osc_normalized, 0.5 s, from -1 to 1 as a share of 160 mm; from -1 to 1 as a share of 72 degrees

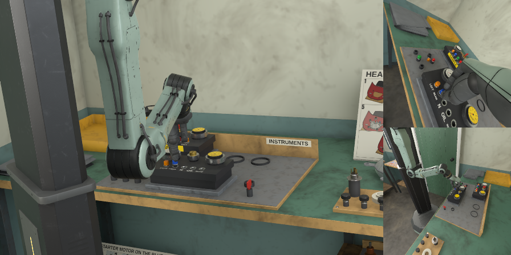R 359 330 119, 0 0 -100, 37 93 0, 0, tips 20 44 149, 21 72 150, 8 52 89, -13 48 79. Base. Camera -476 -1279 747, 47 83 -29, 85 -51 -9

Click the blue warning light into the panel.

[-0.001, 0.000, 0.006, 0.000, 0.000, 0.000, 1.00, 0.000, 0.024, 0.000, 0.007, -0.044, 0.001, 0.000, 0.000, 0.000, 0.000, 0.000, 0.000, 0.000, 0.000, 0.000]
